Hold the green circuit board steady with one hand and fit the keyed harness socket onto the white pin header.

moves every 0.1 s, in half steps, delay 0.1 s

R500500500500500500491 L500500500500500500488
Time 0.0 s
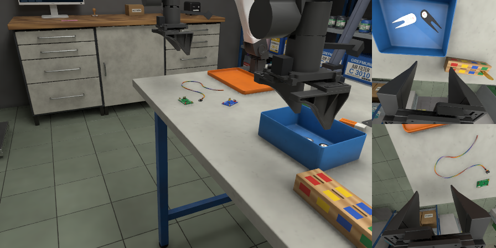C526 R500556506503600501541500409075 L560557371502600501541500409075

R504502491497506501500 L492500512
R510506476495514502486 L478498531501500498481
R516510463491528500500 L460496554
R521510452487540498488 L445498576502500501488
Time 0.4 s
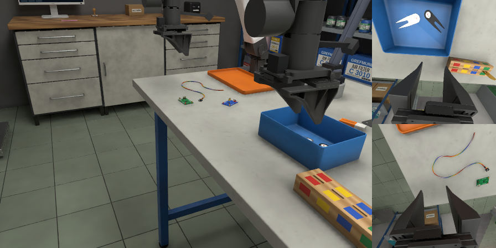C526 R501558503503600498532497405054 L556557376502600502541501409052

R522508446484550497500 L434500594504500506500
R521508443482556496489 L424500605508502511488
R520510441483560494500 L419502614514504518500
R519514443483560489508 L419504616518506522489
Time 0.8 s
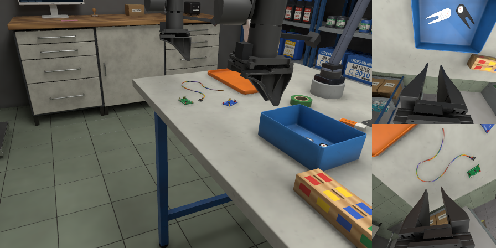C526 R505561492504599487496487401031 L542556396494600506539508408028

R520514441482562487500 L419510620525510526500
R519514443483562485500 L417516620531514528483
R520514441485560481500 L416520621537516529500
R519514443484558479500 L415520619542520527500
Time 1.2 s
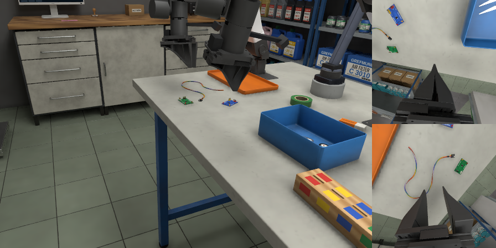C526 R508564481507596474454480413039 L527558418476594526528532410000

R519514443485558477500 L417526620546524525500
R519516443486558475500 L415532619545526522500
R520520441487556471500 L424538610541524516500
R521526443487556467500 L438540594533522510500
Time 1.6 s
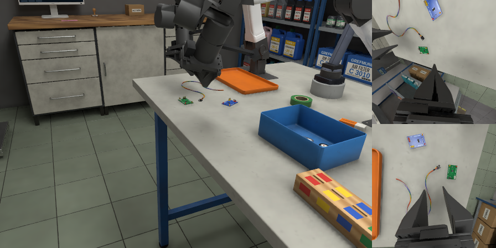C526 R511569471511592463422485439039 L511563440470578555507560420000

R521530448490552466500 L456540576524516505500
R518530453493544470500 L470540557513510504500
R516530459494534475500 L480538541
R515534465495526478500 L485536526
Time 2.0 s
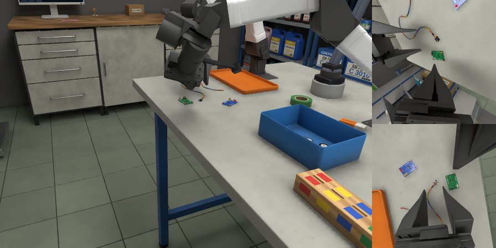C526 R514573461515587453406498467039 L505569451472570565499568427000

R514534476498518481500 L488530516500500500500
R512530484 L492524512
R510524489
R507518495
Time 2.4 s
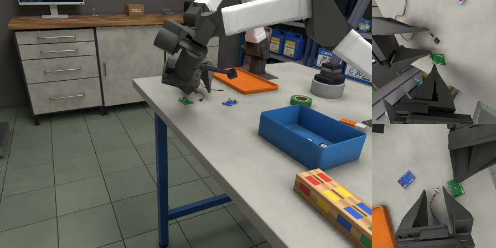C526 R515578458517585451403505475039 L504573453473570565499568427000

R505514498
hold
hold
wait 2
R504514502500502496505 L494508499504496497500
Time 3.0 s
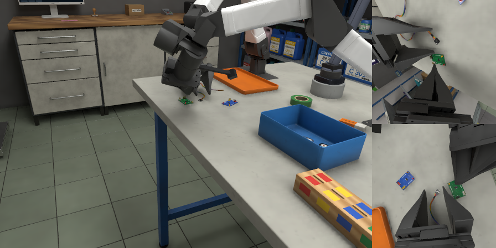C526 R515578457517585451403504475039 L504573453473570566499568427000

R503520504501502494500 L494508495508494493500
R508524502 L496512498512494490500
R509522500500500496500 L497520496511494487500
R506518501 L497528496507494490500
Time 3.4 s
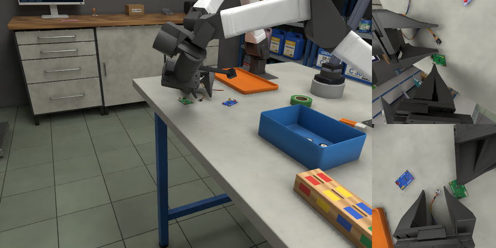C526 R516581458518585451403506475044 L503573452474568568505572430000

R504516500499500497500 L500534496505496494500
R504514500 L501532498
R506514501 L504530497
R507516504502500496500 L501522498502500496500
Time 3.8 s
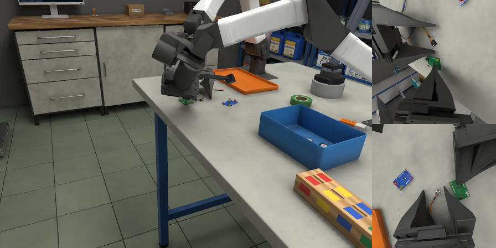C526 R515582458518585451403506475044 L503578452474568569508573432000

R508518506504500495500 L502522496
R510520507 L505530494498500495500
L510544489494498490500
L520572483487498485500
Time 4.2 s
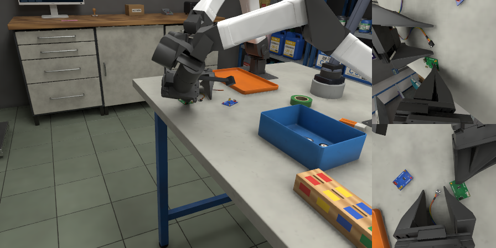C526 R515582458518585451403506475044 L503579452474568568508572431000

L528600476481496480500
L528604474479496479500
hold
L529602472
hold
hold
R510520507506500496488
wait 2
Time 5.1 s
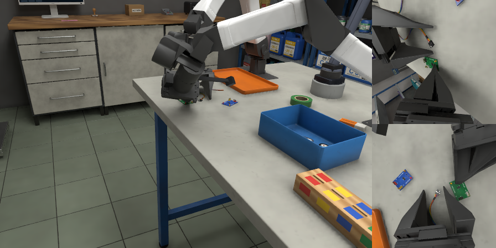C526 R515582458518585451403505475032 L503579452474568569508572431000

hold
R510520507505500494490
hold
hold
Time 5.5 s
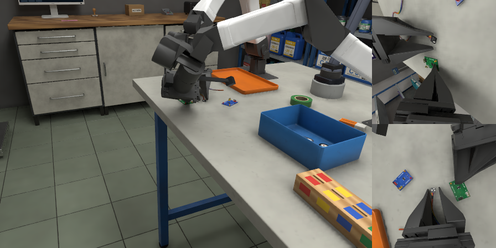C526 R515582457518585450403506475022 L503579452474568569508572431000

R510520507506500496493
hold
R509520509
hold
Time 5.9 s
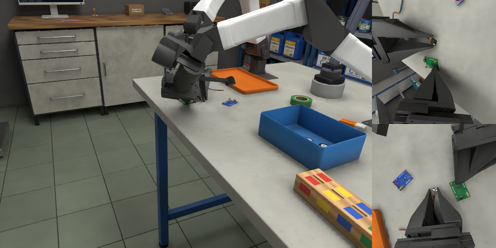C526 R515582457518585450403506475015 L503579452474568569508572431000

hold
R509520509506500496484
hold
hold
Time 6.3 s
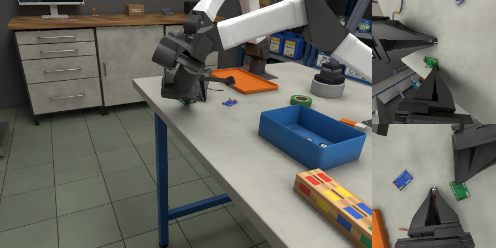C526 R515582457518585450403506475009 L503579452474568569508572431000

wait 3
R497498505504500502500
R487476505501498507500
R484462505501490516500
R479454503498480528500
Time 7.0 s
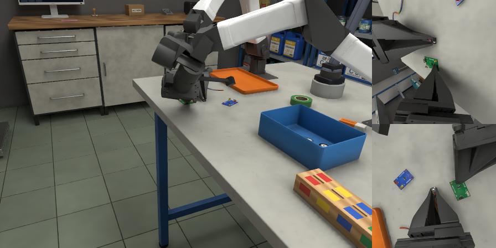C526 R515581458517586452404504473009 L503579452474568569508572431000

R477454497497472538500
R476460495498466546500
R479468498499462548500
R483474498500462549500
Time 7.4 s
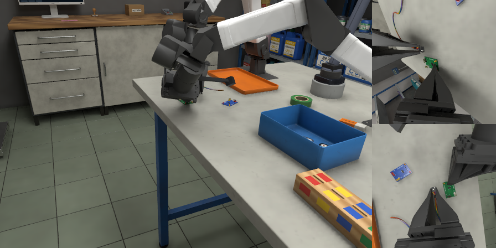C526 R511575459505588453414480453009 L503579452474568569508572431000

R487480500504462546500
R488484501506462547500
R487484503507462546500
R485484499506462547500
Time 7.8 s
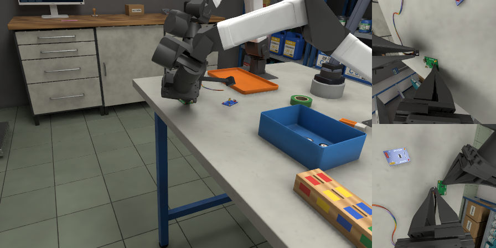C526 R510573459490589456438460433009 L503579452474568569508572431000

R487486500506462547500
R487488500508464546500
R488492501511466546500
R488492501513466546500
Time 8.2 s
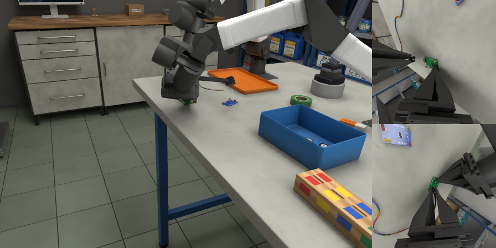C526 R507572459474587457469451419009 L503579452474568569508572431000

R490494502513466546500
R488492501515466547500
R488492501516468546500
R488492501517468546500
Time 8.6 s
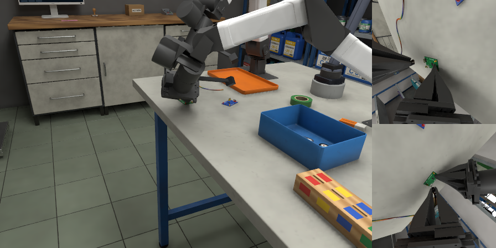C526 R504572460459581458503455411009 L503579452474568569508572431000

R488496501519470547500
R488496501521470548500
R488496501522472546500
R487498500523474545500
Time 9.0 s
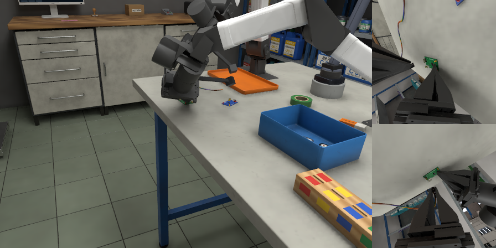C526 R502572460444572459532473409009 L503579452474568569508572431000

R487508500523476540500
R488516501521482535500
R489520499517486528500
R490522497514490520500
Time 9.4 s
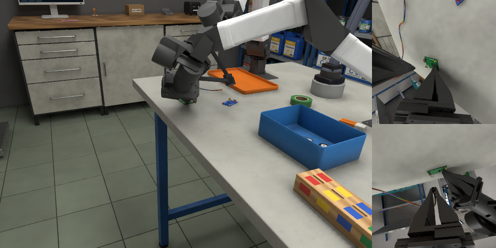C526 R499573460433562460548495412009 L503579452474568569508572431000

R488520497
R488518497505498504500
R494514495
R497508492
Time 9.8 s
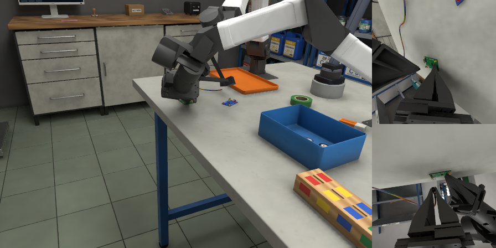C526 R498576459431560460550500414009 L503579452474568569508572431000

hold
R496500494
hold
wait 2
R495502493
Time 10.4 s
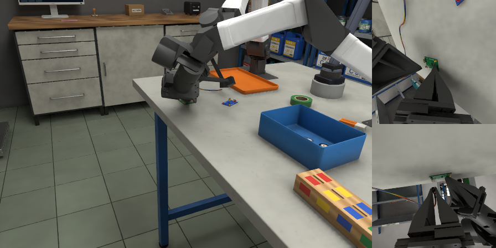C526 R498577459431561460550501413009 L503579452474568569508572431000

R494504490
R495504488500500500500
R495502488
R496502489
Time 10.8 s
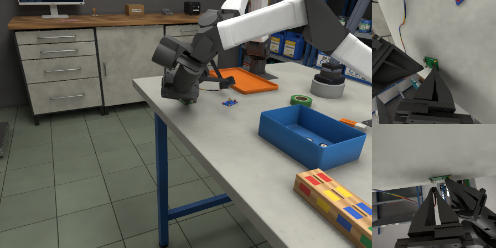C526 R497578458431561461550501413009 L503579452474568569508572431000

R497502492500500500500
R495502491
R497502492
R499502493
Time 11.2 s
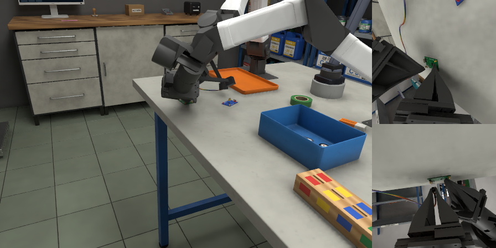C526 R497578457432561461550501414009 L503579452474568569508572431000

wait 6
R495502497
R493504501500502500500
hold
R494502499500502500500
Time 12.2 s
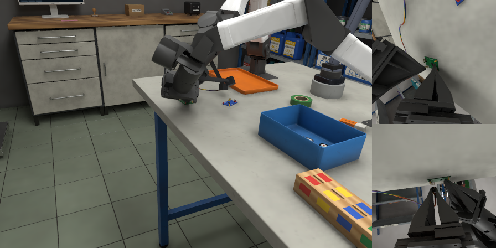C526 R497579458432562461550501413009 L503579452474568569508572431000

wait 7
R495504502
R494506504501502498500
R496508505
hold
R499508502503502499500
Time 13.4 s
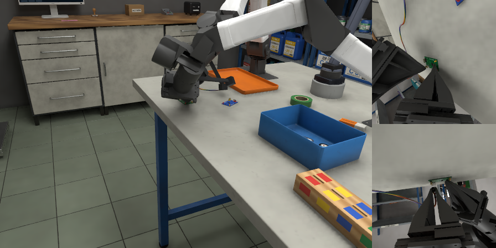C526 R497579458431562462550501413009 L503579452474568569508572431000

R499512502
R500512504504502497500
R502514505504500497500
R508524511505500494500
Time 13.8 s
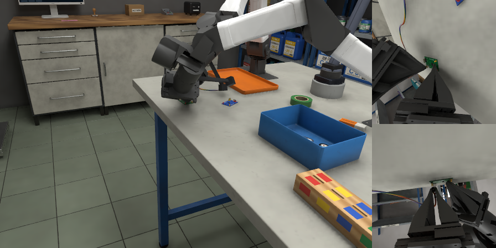C526 R497579458431562462549502413009 L503579452474568569508572432000

R516534517510500489500
R523546525513498486500
R530556530517498484500
R532558531518498482500
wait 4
R514530516509500491500
R501504503501500498500
R498492499497500501500
R500486496497500501500
R501482494496498503500
R499478493
R500480491
hold
R500484491496498503500
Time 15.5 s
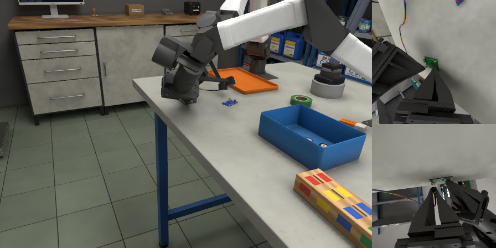C526 R497579458431562462550501413009 L503579452474568569508572432000

R499484493
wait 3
R501492494497500501500
R501498494
R500500496500498500500
R502504496
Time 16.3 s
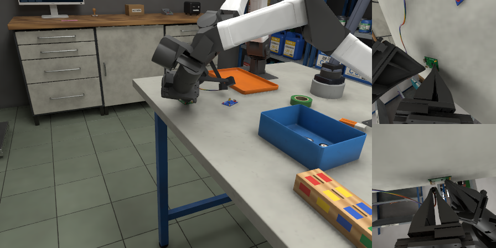C526 R497578458431561461550501413009 L503579452474568569508572432000

hold
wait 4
R501508498501500498500
R500510500
R501512498
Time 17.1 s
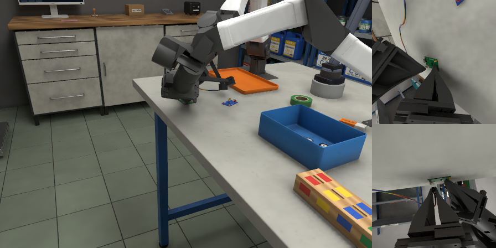C526 R497579458432562461550501413009 L503579452474568569508572432000

R504510497503500499500
R504512502504500497500
R507518504504498495500
R515528510509498491500
R522538515512498488500
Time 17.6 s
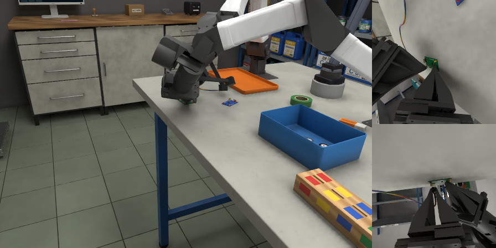C526 R497580458432562462550502414009 L503579452474568569508572432000

R528548525516498486500
R533558532518498482500
R533558532
R533558532
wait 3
R545574544525498477500
R554590558529498472500
R569608574536496464500
R584628588543496459500
R599646602549496450500
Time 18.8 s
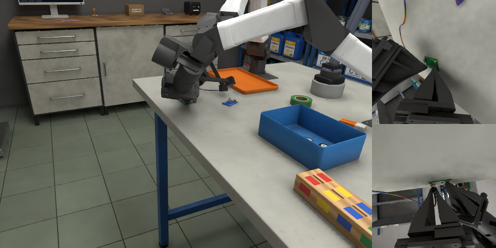C526 R498581458432563462550502414009 L503579452474568569508572432000

R611662619554496444500
R623672627559494440500
R631680633564492438500
R632680636565492436500
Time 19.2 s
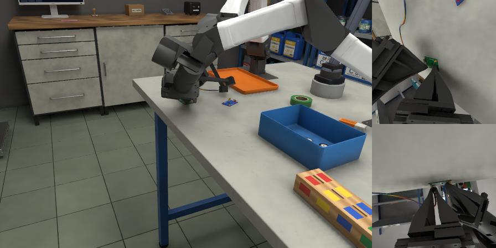C526 R498582459432563462550501413009 L503579452474568569508572432000

R626674633564492438500
R608652611555492447500
R587628591547494454500
R585624586544494457500
R585624586
R585624586
hold
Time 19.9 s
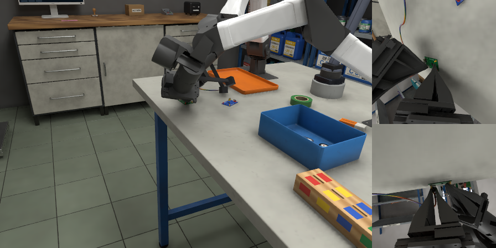C526 R498581458431562462549501413009 L503579452474568569508572432000

hold
R611654615559492444500
R636682640569492432500
R648696657576492426500
R661704666578490422500
R661706671579492421500
R654690658575492425500
R621652622560492441500
R588622592547494454500
R582618587546494456500
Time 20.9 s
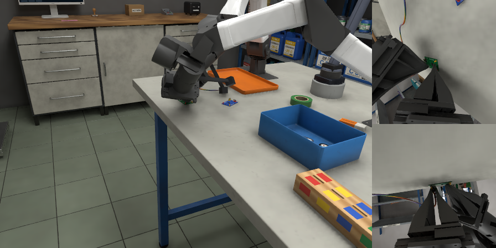C526 R497582459431562462549501413009 L503579452474568569508573432000

R583618585546494456500
hold
hold
R561594566534496468500
R542568545525496477500
R528544529517498484500
R512518512508498493500
R496490498499500502500
R486468487492500507500
R483464485491500509500
R484464483491500509500
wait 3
R494484495496500503500
R503500504501500498510
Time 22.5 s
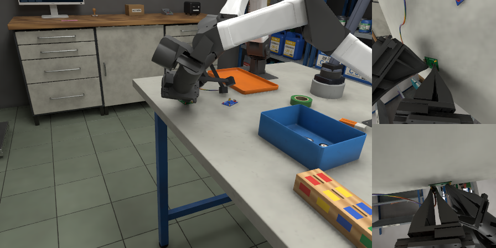C526 R497581458431561462549500413009 L503579452474568569508573432000

R506502505503498499507
hold
R502500505501500498500
hold
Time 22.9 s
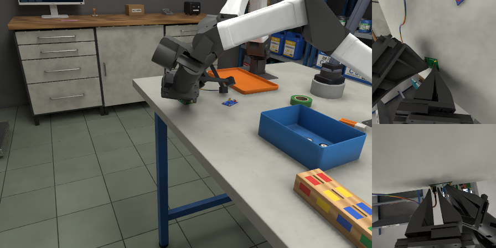C526 R497581458431562462549501413016 L503579452474568569508573432000

R508492502500500500500
R513482502497500501500 L528598474479496479500
R518474509497502501500 L522574482486498484500
R526468515499502502506 L513544491491498491500
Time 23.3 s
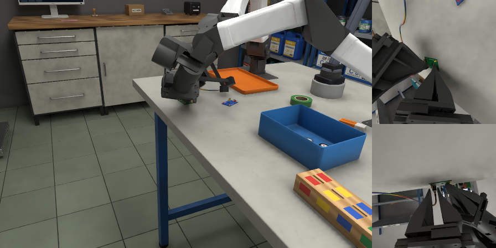C526 R499579459431561461549500413016 L503579452474568569508573432000

R538456523500500500500 L505516494495498497500
R546446529502500496514 L498494495497498501500
R551436532506500487500 L498486495496500503500
R550436529508498479500 L500476496
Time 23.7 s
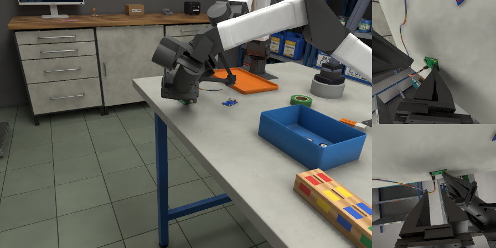C526 R506570463433563462549500413030 L503578452474567570508574433000

R539440526509500478500 L502460492
R526450519507502481500 L505444489
R516468512507502486500 L513430478497500505500
R510484507505502489500 L524424465
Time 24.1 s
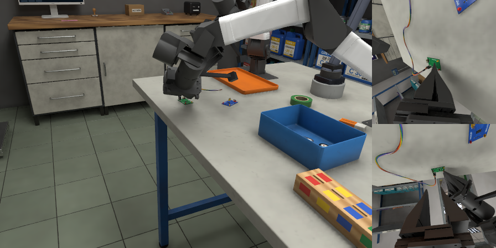C526 R512562468442575468549500413030 L506572451475568570508573432000

R504490502503502495500 L534430454
L541442449
L538454454
L536466464501500498500
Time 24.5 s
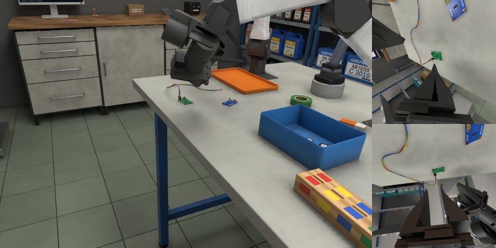C526 R513561469443576469549500413030 L511562442473568568507572431000

L528474476
L521478484
hold
hold
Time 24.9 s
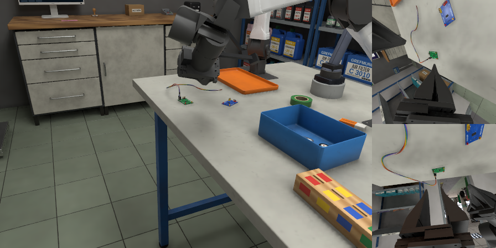C526 R513561469443576469549500413030 L515560438474568568508572431000

hold
hold
hold
hold
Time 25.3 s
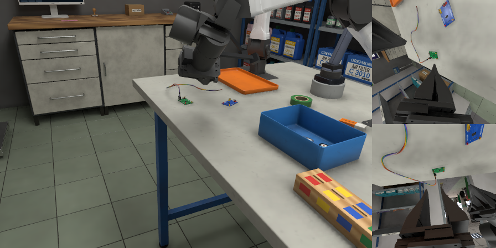C526 R513561469443576469549500413030 L515560438474568568508572431000

hold
hold
hold
hold
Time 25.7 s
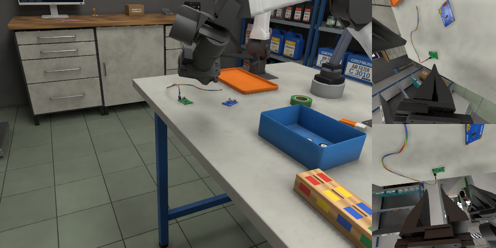C526 R513561469443576469549500413030 L515560438474568568508572431000

done
